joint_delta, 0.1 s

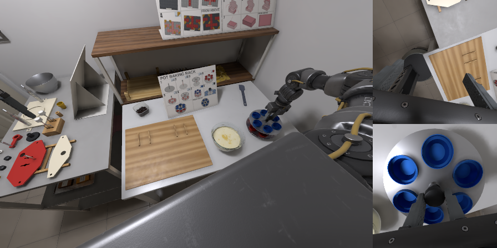R joints 66 81 -95 68 -63 7 99, 340 -721 878, -1 0 -100, -34 -94 0, 34. L joints 146 35 -132 114 -68 37 -154, 459 300 1243, 0 0 -100, 72 -69 0, 110. Torso joints 822. Base. Head -26 54. Camera 115 -32 1508, 53 -25 -81, -43 -90 0

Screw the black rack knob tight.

R469498542496495494795466 L499499500498500500499500 B500500500
